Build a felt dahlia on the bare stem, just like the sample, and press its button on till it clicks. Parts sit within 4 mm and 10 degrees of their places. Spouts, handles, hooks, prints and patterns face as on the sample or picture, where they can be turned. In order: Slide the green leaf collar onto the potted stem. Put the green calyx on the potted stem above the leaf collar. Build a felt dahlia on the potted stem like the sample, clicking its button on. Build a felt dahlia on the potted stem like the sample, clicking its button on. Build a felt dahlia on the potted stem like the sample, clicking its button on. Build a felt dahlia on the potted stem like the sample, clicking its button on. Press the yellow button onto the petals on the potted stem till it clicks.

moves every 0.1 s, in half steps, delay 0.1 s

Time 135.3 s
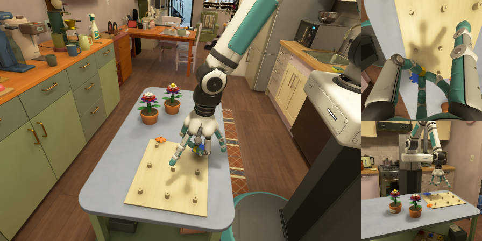C535 R517609369493600501458496591013t500486632i600467640m509511632r492511632l411471645e575461375

R452440572503500513500
R447458578503500513500
R444480584504500511500
R440494588502500510500
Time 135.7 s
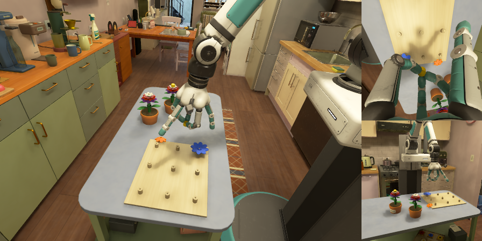C535 R507596385484599503459491591013t500486632i600467640m509511632r492511632l411471645e579458382

R438500591
R438502591
R436504590
R436504590500502497500
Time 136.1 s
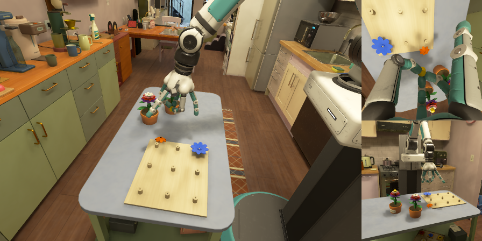C535 R494596405481598503459489591013t500486632i600467640m509511632r492511632l411471645e572465391

R439502590501502493500
R442502587500500490500
R444504581499500489500
R448504573497500487500
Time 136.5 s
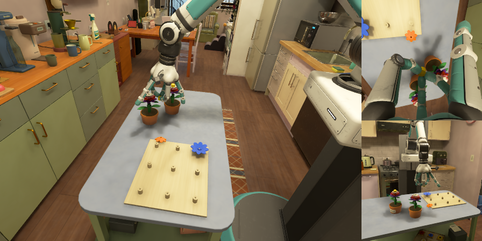C535 R483596421486599503459492591013t500486632i600467640m509511632r492511632l411471645e566473398

R453502567497500487500
R457502558499500489500
R462504549499500489500
R470504537499500492500
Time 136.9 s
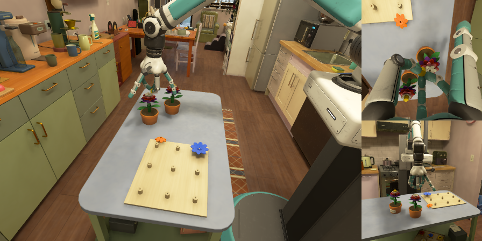C535 R474596436496600500459498591013t500486632i600467640m509511632r492511632l411471645e559487406

R480504525499500494500
R489502514
R492502506
hold
